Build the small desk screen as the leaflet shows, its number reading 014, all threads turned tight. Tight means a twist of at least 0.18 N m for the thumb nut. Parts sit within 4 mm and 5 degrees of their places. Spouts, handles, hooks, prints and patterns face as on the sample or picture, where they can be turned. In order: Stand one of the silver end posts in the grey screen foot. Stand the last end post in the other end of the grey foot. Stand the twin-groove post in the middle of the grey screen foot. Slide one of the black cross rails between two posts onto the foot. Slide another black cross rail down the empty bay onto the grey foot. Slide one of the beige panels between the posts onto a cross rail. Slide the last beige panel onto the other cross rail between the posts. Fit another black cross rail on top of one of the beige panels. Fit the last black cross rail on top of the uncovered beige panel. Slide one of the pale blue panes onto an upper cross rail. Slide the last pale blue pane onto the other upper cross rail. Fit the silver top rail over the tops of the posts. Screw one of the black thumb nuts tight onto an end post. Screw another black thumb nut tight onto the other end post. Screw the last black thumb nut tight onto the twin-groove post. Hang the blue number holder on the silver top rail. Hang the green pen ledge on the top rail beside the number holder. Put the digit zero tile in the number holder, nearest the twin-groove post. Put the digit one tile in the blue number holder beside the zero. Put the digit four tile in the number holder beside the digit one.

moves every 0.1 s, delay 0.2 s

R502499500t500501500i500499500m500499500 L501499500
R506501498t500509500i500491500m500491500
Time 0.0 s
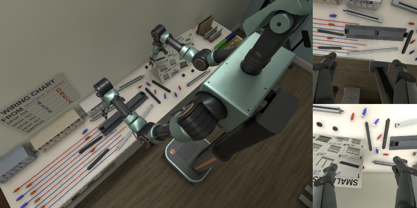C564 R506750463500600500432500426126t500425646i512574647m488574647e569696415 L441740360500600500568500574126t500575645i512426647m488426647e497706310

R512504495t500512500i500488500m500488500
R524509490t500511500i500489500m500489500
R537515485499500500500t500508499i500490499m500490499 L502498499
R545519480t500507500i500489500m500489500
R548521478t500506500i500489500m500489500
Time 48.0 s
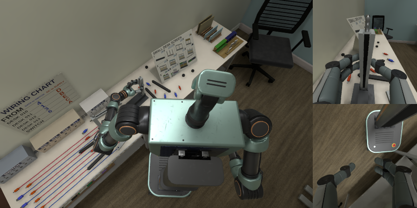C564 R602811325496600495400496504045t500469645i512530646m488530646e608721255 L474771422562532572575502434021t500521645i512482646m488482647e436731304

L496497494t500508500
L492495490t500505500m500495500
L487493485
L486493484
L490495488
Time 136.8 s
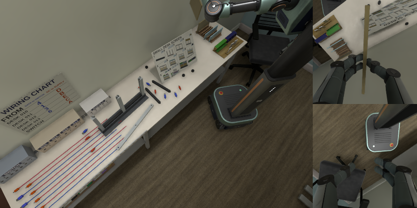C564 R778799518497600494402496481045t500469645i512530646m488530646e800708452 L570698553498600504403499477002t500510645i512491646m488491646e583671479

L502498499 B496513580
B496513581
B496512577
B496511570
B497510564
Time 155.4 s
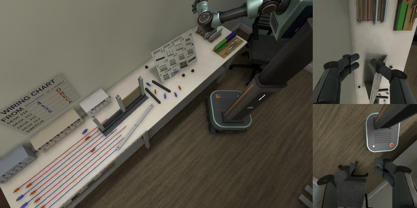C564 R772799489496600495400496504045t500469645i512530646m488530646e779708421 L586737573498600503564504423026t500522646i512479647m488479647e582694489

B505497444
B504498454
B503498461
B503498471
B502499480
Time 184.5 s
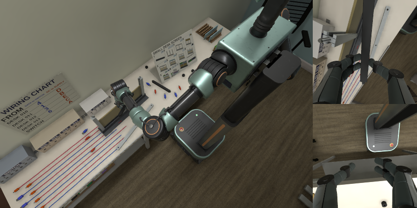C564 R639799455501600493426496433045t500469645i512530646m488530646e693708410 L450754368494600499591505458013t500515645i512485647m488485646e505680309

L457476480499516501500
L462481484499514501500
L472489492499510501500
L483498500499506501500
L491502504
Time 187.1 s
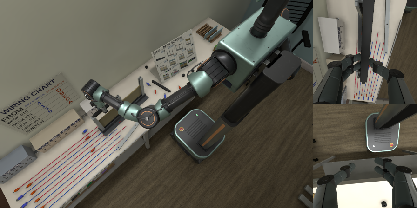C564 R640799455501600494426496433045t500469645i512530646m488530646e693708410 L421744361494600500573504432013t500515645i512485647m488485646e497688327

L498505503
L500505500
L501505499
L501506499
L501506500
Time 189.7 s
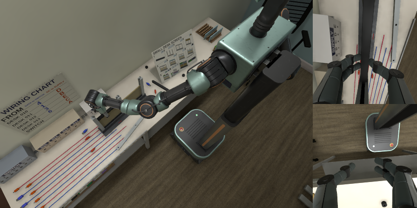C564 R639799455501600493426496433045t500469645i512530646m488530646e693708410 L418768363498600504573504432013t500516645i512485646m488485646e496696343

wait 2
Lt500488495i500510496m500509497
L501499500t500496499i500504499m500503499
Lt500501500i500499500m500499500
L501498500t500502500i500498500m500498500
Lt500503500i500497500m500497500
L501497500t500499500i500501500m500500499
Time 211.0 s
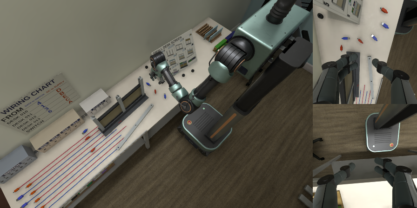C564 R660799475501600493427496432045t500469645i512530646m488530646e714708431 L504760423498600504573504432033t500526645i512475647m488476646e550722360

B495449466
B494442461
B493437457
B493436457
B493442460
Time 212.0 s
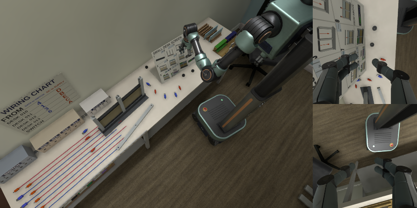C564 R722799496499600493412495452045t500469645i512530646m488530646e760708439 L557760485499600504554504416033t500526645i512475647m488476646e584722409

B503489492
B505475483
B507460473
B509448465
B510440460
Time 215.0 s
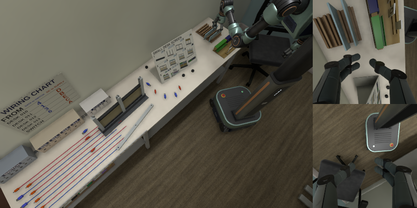C564 R785799514497600494403496478045t500469645i512530646m488530646e809708449 L629771562499600503544503410021t500519644i512481646m488481645e648727484

L520530540501486501500m500498501
L518530537501488501500
L513529527501491501500
L508526515501494500500
L503518505501497500500
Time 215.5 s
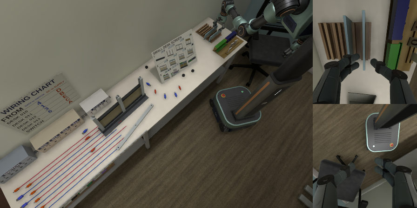C564 R785799514497600494403496478045t500469645i512530646m488530646e809708449 L641789586497600503567504425025t500522645i512480647m488479647e660722505

L501510501
hold
hold
hold
hold
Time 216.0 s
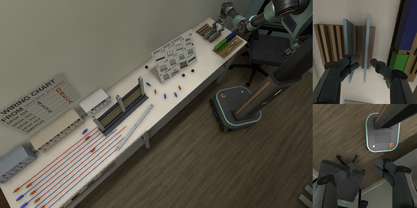C564 R785799514497600494403496478045t500469645i512530646m488530646e809708449 L642796588497600503569505428025t500522645i512480647m488479647e661719511

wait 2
L500500498
Lt500497500i500502500m500503500
L500502499t500496499i500504499m500504499
L500506499t500498500i500502500m500503500
L501511499t500496499i500505499m500504499
L501515498t500490497i500508498m500508498
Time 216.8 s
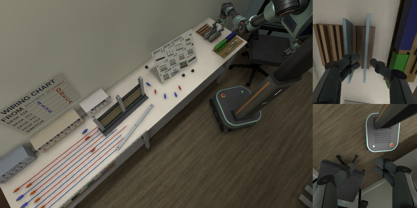C564 R785799514497600494403496478045t500469645i512530646m488530646e809708449 L642796588497600503569505428022t500520645i512481647m488481647e661719511

L501513499501500500500t500499500i500502500m500502500
L500510499t500500502i500502501m500502501
L500506499t500500502i500502501m500502501
L500503499i500504500
Lt500495500i500505500m500505500
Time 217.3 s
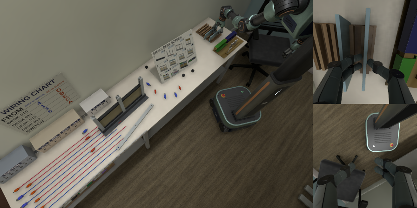C564 R785799515497600494403496478045t500469645i512530646m488530646e809708449 L642803588497600504569505428012t500515644i512486646m488486646e660718513

Lt500495500i500505500m500504500
Li500505500m500504500
Lt500499500i500501500m500501500
Lt500492496i500506497m500506497
Lt500485492i500511494m500511495
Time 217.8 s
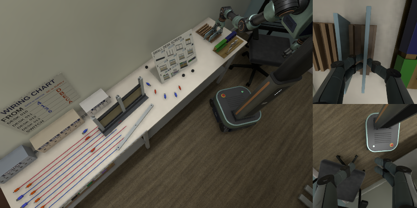C564 R785799514497600494403496478045t500469645i512530646m488530646e809708449 L642804588497600504569505428005t500512646i512490647m488490647e660718513

Lt500481490i500515493m500514493
hold
L500499499i500515493m500514494
hold
L500497499
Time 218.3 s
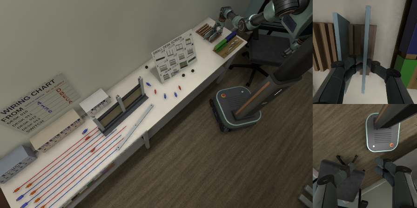C564 R785799515497600494403496478045t500469645i512530646m488530646e809708449 L642804588497600504569505428002t500510645i512491646m488491646e660718513

L500494499
L500487499
L499476498
L494468493
L486464485
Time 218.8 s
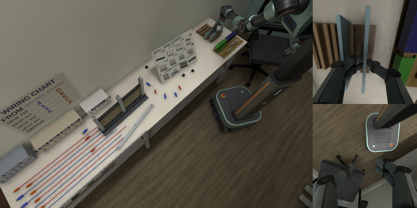C564 R785799515497600494403496478045t500469645i512530646m488530646e809708449 L642801588497600504569505428002t500510645i512491646m488491646e661719512

L478466475
L472470466500501500500
L469473459499503500500
L469475457499505500500
L470475456499506501500
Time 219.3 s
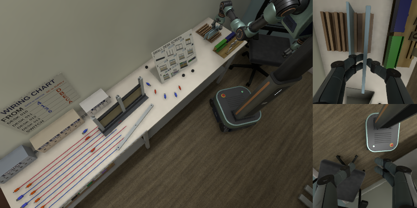C564 R785799514497600494403496478045t500469645i512530646m488530646e809708449 L632784576497600504569505427002t500510645i512491646m488491646e656724499

L470474456499507501500
L471475457499508500500
L471475458498509500500
L470476459498509500500
L468477463499508500500
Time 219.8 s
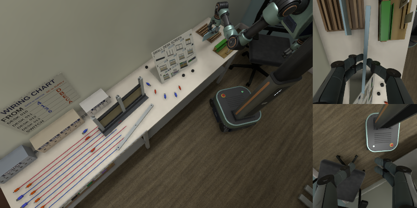C564 R785799514497600494403496478045t500469645i512530646m488530646e809708449 L617771553496600503559505419002t500510645i512491646m488491646e638724477

L471481471499507500500
L479487482499505500500
L488492492
L496496497
hold
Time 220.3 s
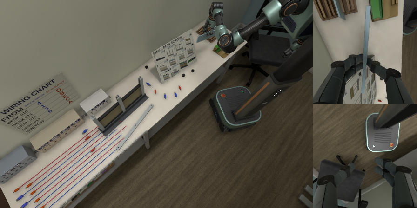C564 R785799514497600494403496478045t500469645i512530646m488530646e809708449 L603762538496600502548504412002t500510645i512491646m488491646e614708459

hold
L500499500
B500504503
B498514513
B495530527
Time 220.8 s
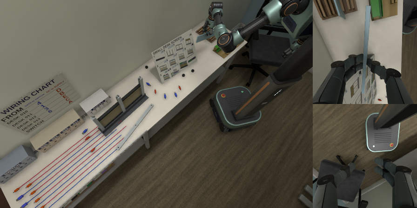C564 R785799514497600494403496478045t500469645i512530646m488530646e809708449 L602761538496600502548503413002t500510645i512491646m488491646e612706458

B492544540
B491554548
B490558552
B490558552
B491550546
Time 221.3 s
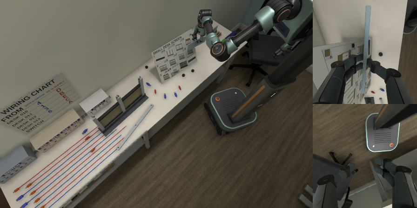C564 R760799512498600494406496466045t500469645i512530646m488530646e795708450 L576762513496600501559503419002t500510645i512491646m488491646e599706439

B494538536
B496523523
B499511511
B501510510
B503523521
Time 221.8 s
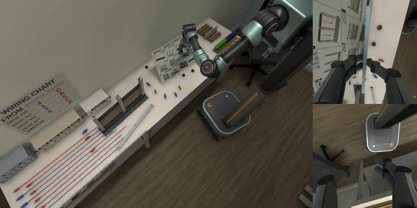C564 R734798506499600494411497454045t500469645i512530646m488530646e776708450 L552762483496600501569503428002t500510645i512491646m488491646e583707409

B504540536
B505553547
B506559551
B505561553
B505556550
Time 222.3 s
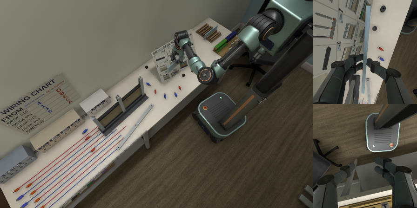C564 R712799504499600493417496444045t500469645i512530646m488530646e761708451 L534761461495600500577503436002t500510645i512491646m488491646e573706393

B504545541
B503530528
B501514514
hold
hold
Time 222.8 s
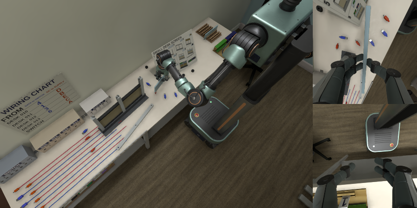C564 R681798495501600494426497433045t500469645i512530646m488530646e736708451 L511762425496600500585503448002t500510645i512491646m488491646e560707363

hold
hold
hold
hold
hold
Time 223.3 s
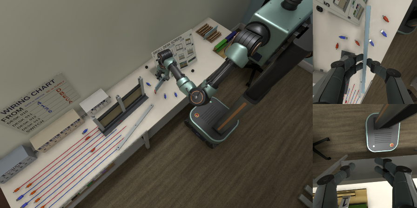C564 R682799496500600493426496432045t500469645i512530646m488530646e735708451 L512761427496600499585503448002t500510645i512491646m488491646e560707362

hold
hold
hold
L495495497500501500500
L487490492500502500500
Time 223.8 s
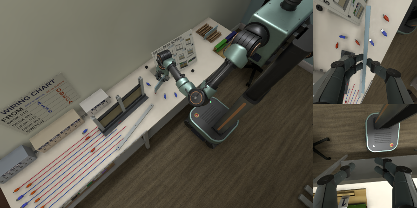C564 R682799496501600493426496432045t500469645i512530646m488530646e735708451 L512761426496600499585503448002t500510645i512491646m488491646e560707361

L474483485500503501500
L465476480500504501500
L460472478500505501500
L458471477500505501500
L457471476499505501500
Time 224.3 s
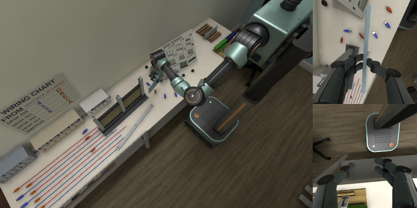C564 R682799496501600493426496432045t500469645i512530646m488530646e735708451 L500754419495600500583504444002t500510645i512491646m488491646e553697357

L457470476499505501500
L458470476500505501500
L458470476500505501500
L460473478499505501500
L464478483499505501500
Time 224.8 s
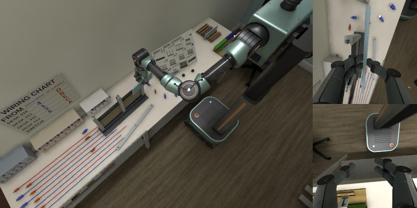C564 R682799496501600493426496432045t500469645i512530646m488530646e735708451 L477739406494600500577505436002t500510645i512491646m488491646e543683356

L473486490
L483495498499502501500
L491502503
L496503504
hold
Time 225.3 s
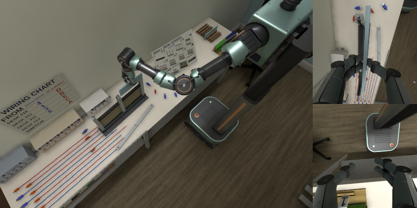C564 R682799496501600493426496432045t500469645i512530646m488530646e735708451 L461732400493600500573505431002t500510645i512491646m488491646e538684367

L501499501
L502499500
hold
hold
hold
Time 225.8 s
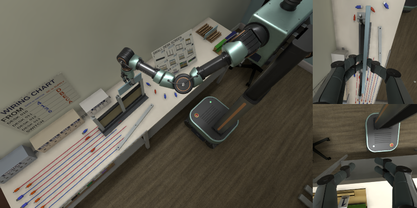C564 R682799496501600493426496432045t500469645i512530646m488530646e735708451 L461733401493600499573505432002t500510645i512491646m488491646e537686370

hold
L501498500
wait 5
L503498500
hold
L502497500
hold
hold
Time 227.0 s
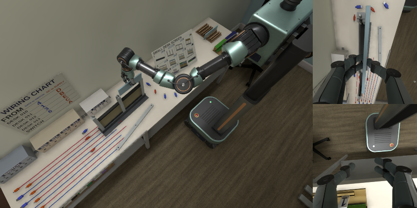C564 R682799496501600493426496432045t500469645i512530646m488530646e735708451 L461733401493600499573505432002t500510645i512491646m488491646e537686370

L498500504
L495501507
L493502509500499500500
L493503509
L495505507
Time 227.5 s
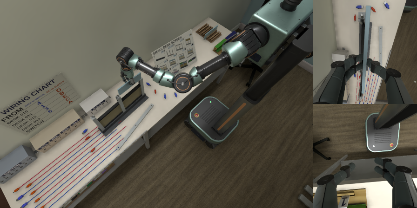C564 R682799496501600494426496432045t500469645i512530646m488530646e735708451 L459733402493600499573505432002t500510645i512491646m488491646e536687373

L498505503
L500505500
L502505499t500483492m500514493
L502506499
L502506500
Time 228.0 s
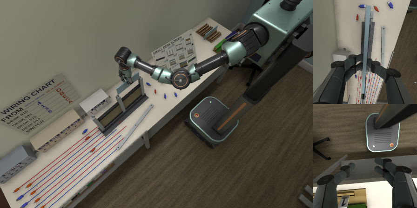C564 R682799496501600493426496432045t500469645i512530646m488530646e735708451 L456736405493600499573505432002t500510645i512491646m488491646e535688379

L502504502
L503503502
L503503501
L503504500
L502505500
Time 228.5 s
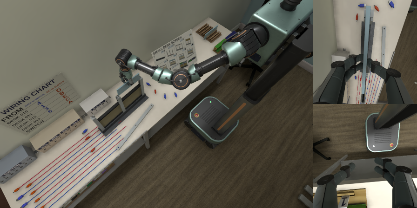C564 R682799496501600493426496432045t500469645i512530646m488530646e735708451 L457740405493600499573505432002t500510645i512491646m488491646e536689379

L501504500
L501502500
L501499500
hold
hold
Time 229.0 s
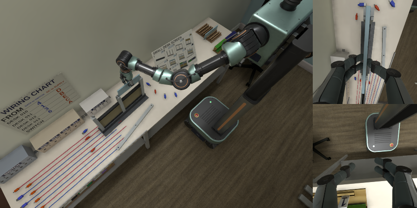C564 R682799496501600493426496432045t500469645i512530646m488530646e735708451 L457743405493600499573505432002t500510645i512491646m488491646e536690380

L501500499501500500500
L501503499502500499500
L501508498503500499500
L500512499503500498500
L500518498502500498500
